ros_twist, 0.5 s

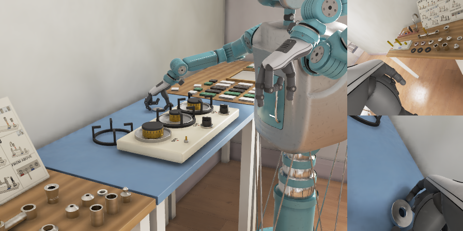R 445 -512 7, 0 0 -100, 99 -15 0, 38, tips 15 10 115, 15 83 115, 7 43 74. L 389 489 343, 0 0 -100, -97 -24 0, 48, tips 15 -3 124, 15 -90 126, 6 -43 74. Base. Camera 858 1334 628, -24 -91 -33, -96 26 -2

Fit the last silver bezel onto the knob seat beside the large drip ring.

right_twist: {linear: {x: 0.001, y: 0.000, z: -0.010}, angular: {x: 0.00, y: 0.00, z: 0.00}}
right_gripper: {position: 0.031}
right_thumb: {thumb_x: 0.002, thumb_y: 0.010, thumb_z: -0.015}
right_index: {index_x: 0.003, index_y: -0.011, index_z: -0.017}
right_middle: {middle_x: 0.000, middle_y: 0.000, middle_z: 0.000}
left_twist: {linear: {x: 0.000, y: 0.000, z: 0.000}, angular: {x: 0.00, y: 0.00, z: 0.00}}
left_gripper: {position: 0.049}
left_thumb: {thumb_x: 0.000, thumb_y: 0.000, thumb_z: 0.000}
left_index: {index_x: 0.000, index_y: 0.000, index_z: 0.000}
left_middle: {middle_x: 0.000, middle_y: 0.000, middle_z: 0.000}
cmd_vel: {linear: {x: 0.000, y: 0.000}, angular: {z: 0.000}}
